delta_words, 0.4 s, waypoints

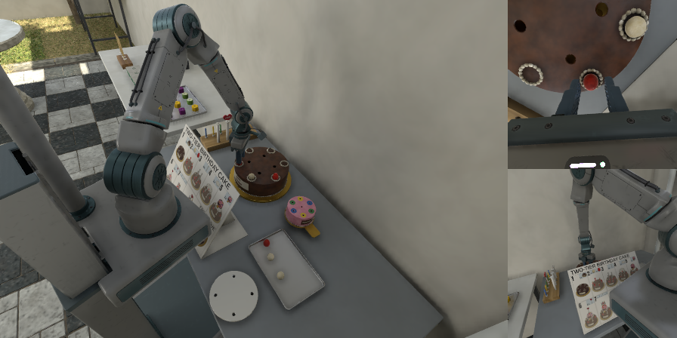R -14 748 826, 1 100 0, -28 0 -96, 34. Base. Camera 882, 4 70 71, 100 -6 0

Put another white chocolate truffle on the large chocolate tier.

R right 63 up 28 near 75 ccw 1 tipleft 2 B500500500
